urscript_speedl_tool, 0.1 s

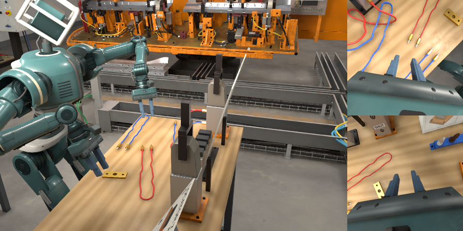R -242 586 844, 43 89 -13, -30 0 -95, 32. L -129 616 1317, 15 89 -43, -95 1 -30, 32. Base. Camera 739, -1 43 90, 100 2 0

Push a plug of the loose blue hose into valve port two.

speedl(in_tool([0.000, 0.000, 0.000, 0.00, 0.00, 0.00]), a=5) # right
rq_move(181) # right
speedl(in_tool([0.001, 0.230, 0.082, -0.47, 0.00, 0.89]), a=5) # left
rq_move(181) # left
set_base([0.000, 0.000, 0.00])
